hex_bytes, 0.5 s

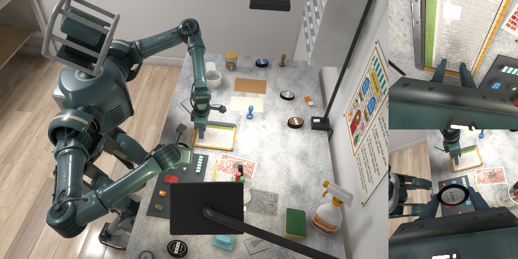R -63 874 712, 13 71 69, 98 0 -19, 69. L 16 1059 965, 1 100 0, -18 0 -98, 32. Base. Camera 1086, -1 73 68, 100 2 0

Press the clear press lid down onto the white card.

8008008008008008006F881F7FB70D8008008005A7800800800
